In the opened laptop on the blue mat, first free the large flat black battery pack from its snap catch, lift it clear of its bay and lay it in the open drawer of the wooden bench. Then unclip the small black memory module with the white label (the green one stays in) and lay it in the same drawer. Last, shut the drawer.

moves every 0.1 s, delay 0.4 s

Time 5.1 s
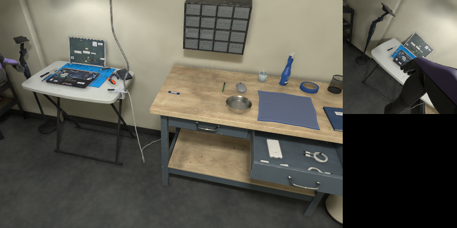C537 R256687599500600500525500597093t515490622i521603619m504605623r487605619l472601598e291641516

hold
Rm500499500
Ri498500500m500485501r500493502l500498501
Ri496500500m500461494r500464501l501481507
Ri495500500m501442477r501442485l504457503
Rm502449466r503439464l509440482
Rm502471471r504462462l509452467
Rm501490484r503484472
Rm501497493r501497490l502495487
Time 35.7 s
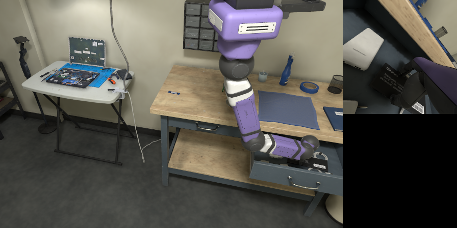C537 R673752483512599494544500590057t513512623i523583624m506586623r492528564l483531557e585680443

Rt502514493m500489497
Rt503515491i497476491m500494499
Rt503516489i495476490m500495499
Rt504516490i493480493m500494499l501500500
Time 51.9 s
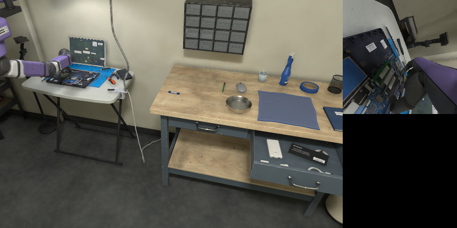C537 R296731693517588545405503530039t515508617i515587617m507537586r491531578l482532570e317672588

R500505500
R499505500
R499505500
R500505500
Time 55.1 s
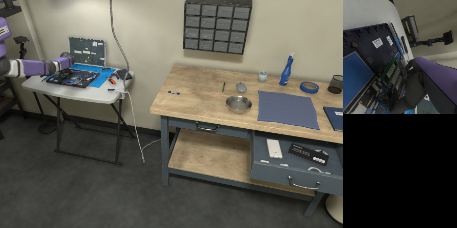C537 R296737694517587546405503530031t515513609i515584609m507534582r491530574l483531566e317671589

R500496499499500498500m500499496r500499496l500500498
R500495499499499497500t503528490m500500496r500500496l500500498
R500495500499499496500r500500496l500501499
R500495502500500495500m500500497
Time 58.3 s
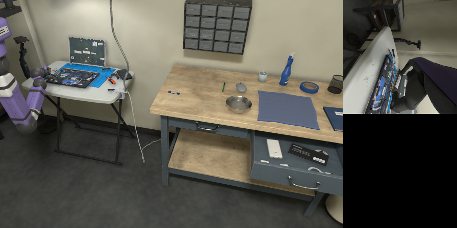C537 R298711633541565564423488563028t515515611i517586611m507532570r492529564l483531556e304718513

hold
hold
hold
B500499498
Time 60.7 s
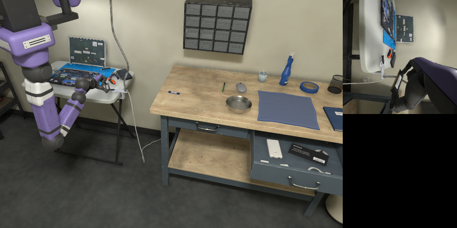C537 R405707591565567535469482593028t516515611i515586610m507532570r492529564l483531556e351717485

B546438423
B550441423
B553444423
B555447423
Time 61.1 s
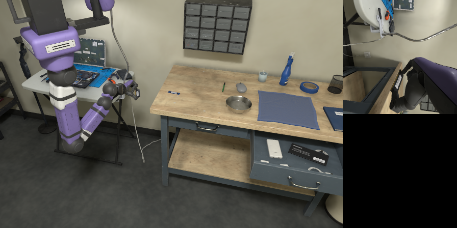C537 R461707568572567518492482598028t516515611i515586610m507532570r492529564l483531556e385717477

B557452424
B558457426
R500500501500501500500 B557461428
B557465430
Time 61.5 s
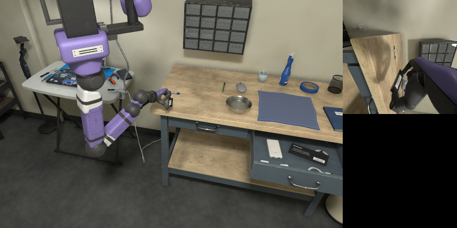C537 R504707546574567503512482598028t516515611i515586610m507532570r492529564l483531556e408717472

B556471432
B554475435
B550479439
B547483442
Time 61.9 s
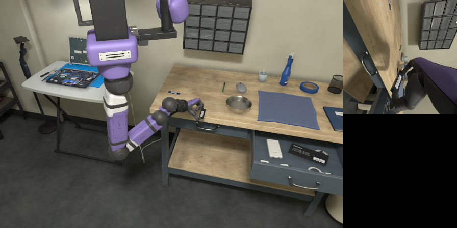C537 R545707519573567487533482593028t516515611i515586610m507532570r492529564l483531556e436717466

B544487446
B540490450
B536492454
B532494458
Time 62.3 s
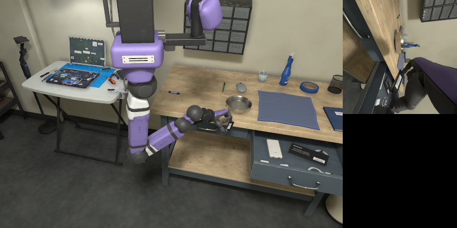C537 R576707494569567474550482585028t516515611i515586610m507532570r492529564l483531556e459717461

B528496463
Rt500526488 B524498469
B519498474
B515499479
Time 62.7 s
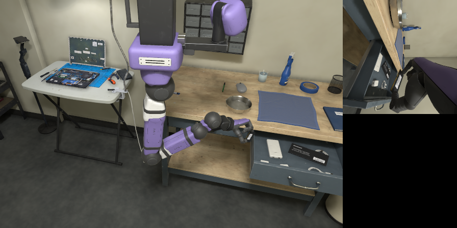C537 R596707475565567464561482577028t516515611i515586610m507532570r492529564l483531556e476717459

B511500484
B507500490
B503499495
hold
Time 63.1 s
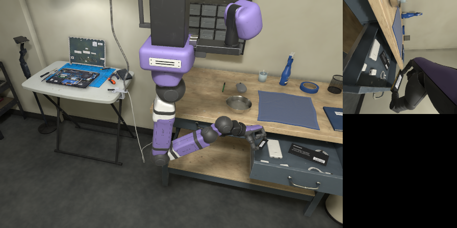C537 R606707463561567458568482571028t516515611i515586610m507532570r492529564l483531556e486717457

hold
hold
hold
hold
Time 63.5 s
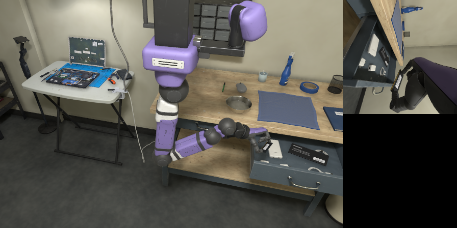C537 R608707459560567457570482569028t516515611i515586610m507532570r492529564l483531556e489717457

hold
R511507501500500502500
R523515502501500503500
R536520504502500504500
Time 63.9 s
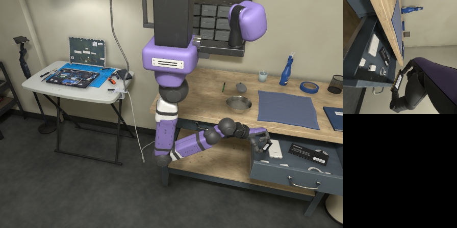C537 R608707459560567457570482569028t516515611i515586610m507532570r492529564l483531556e489717457

R541523506502500506500
R545525507502499507500
R548524508502499507500
R549522508502500507500
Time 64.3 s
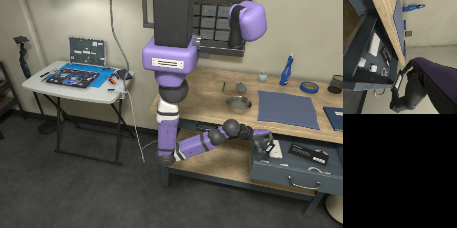C537 R614711460558569457570484569028t516516611i515586610m507532570r492529564l483531556e493718457

R549520509502500507500
R550518510502500508500
R551516511502500509500
R552514513502500509500
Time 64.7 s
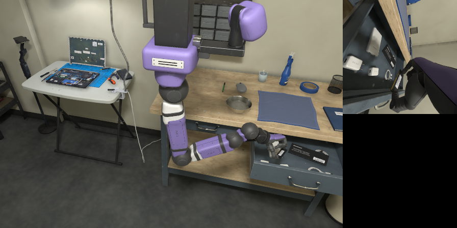C537 R633722463551576459571489569028t516516611i515586610m507532570r492529564l483531556e512717457

R550514513502499509500
R543521512502500508500
R533529509501500506500
R517537506t499525488
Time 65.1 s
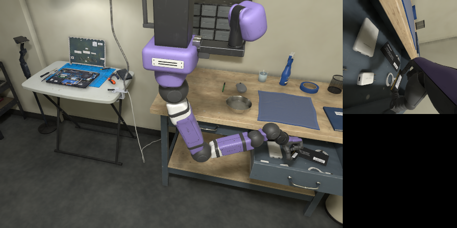C537 R654730467541583461573496569028t516516611i515586610m507532570r492529564l483531556e534712458

R505539502
R499535500500500500500
R499527500
R501514500
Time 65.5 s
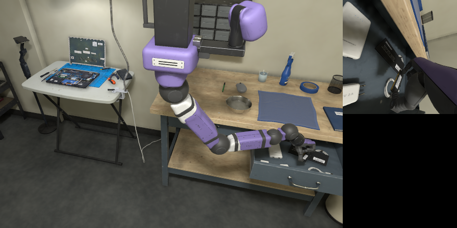C537 R671740472532587463573503569028t516516611i515586610m507532570r492529564l483531556e554702460

R500505500
hold
hold
hold
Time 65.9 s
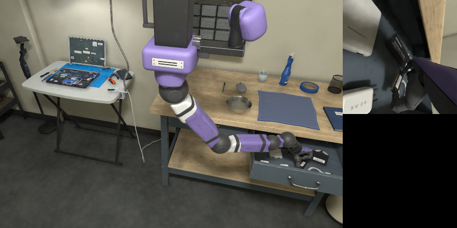C537 R671753472532587463573503569028t515516611i515586610m507532570r492529564l483531556e555701460

R499502500
R499504500501500500500
R499505500
R500505500
R500505500
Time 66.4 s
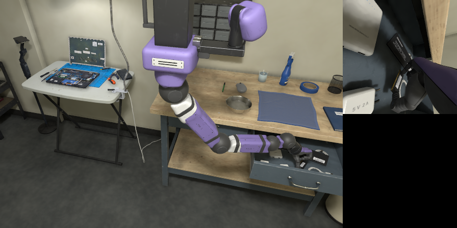C537 R671753472532587463572503569028t515516611i515586610m507532570r492529564l483531556e555701460

R500504500
R500504500
R501505500
R501505500
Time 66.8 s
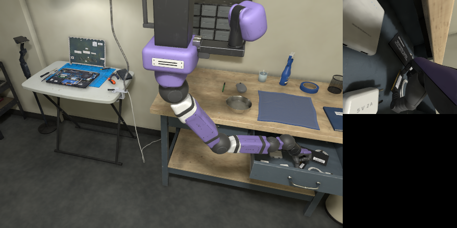C537 R671755472532588464573502569028t515516611i515586610m507532570r492529564l483531556e555701460

R500504500
R500504500
R500505500
R500500500
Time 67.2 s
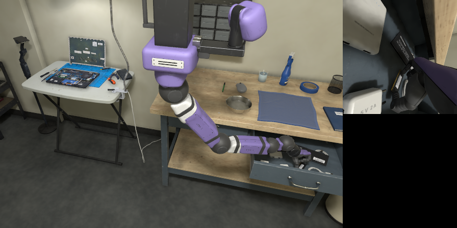C537 R671757472532588464572502569028t515516611i515586610m507532570r492529564l483531556e555701460

hold
hold
hold
hold
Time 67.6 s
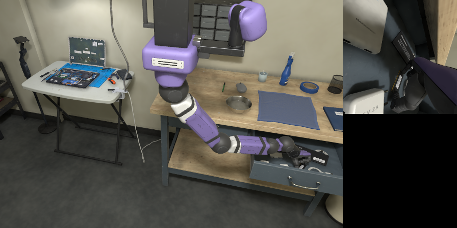C537 R671758472532588464572502569028t514516611i515586610m507532570r492529564l483531556e555701460

hold
Rt501525489i505467490
R500499500t500512495i502483497r500500499
R500498500t500500501i500501500r500500499l499500500
R500497500t500498503i500502502r499500500l499500500
R500496500t500497506i500503505r499500500l501500500
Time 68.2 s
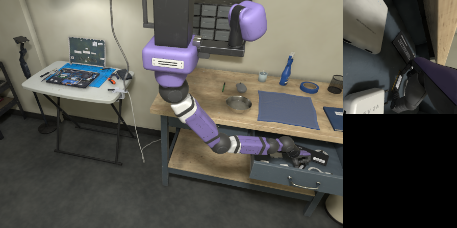C537 R671758472532588464573502569028t514516611i515586610m507532570r492529564l483531556e555701460

R500496500t500496507i500506509m500501504r500500503l501500502
R500496500t500493507i500502509m500502509r500501506l500500507
R500494500t503493505i501499506m500503512l500500510
R500492500t503494503i500499502m500503510r500500506l500500505
